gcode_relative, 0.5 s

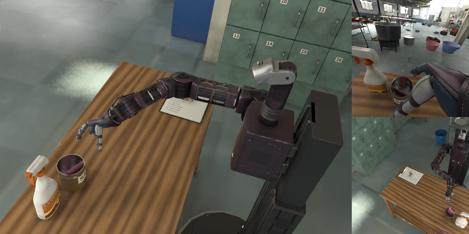R 623 148 995, 12 53 -84, 95 -30 -6, 81, tips 13 -10 103, 20 89 104, 6 90 105, -8 34 56, -18 33 50. Camera 200 875 1901, 13 -73 -68, -96 -27 11

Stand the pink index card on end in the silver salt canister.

M2
